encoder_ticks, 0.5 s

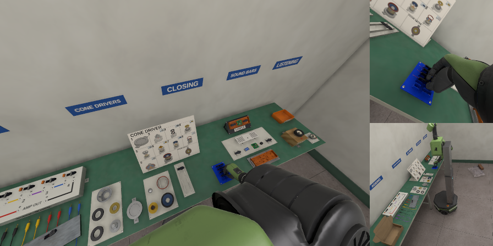R joints -43 37 89 -3 39, 229 -388 39, 13 -1 -99, 99 -5 13, 6, tips 16 37 124, 24 58 126, 7 58 125, -10 42 59. Torso joints 907. Base. Camera 119 -34 857, 57 -28 -77, -44 -90 0
1563,2472,3062,2018,2496,6,16,37,124,24,58,126,7,58,125,-10,42,59,907,0,0,2048

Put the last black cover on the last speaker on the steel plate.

1481,2552,3221,1849,2595,24,15,27,124,24,67,126,7,67,125,-10,41,65,907,0,0,2048
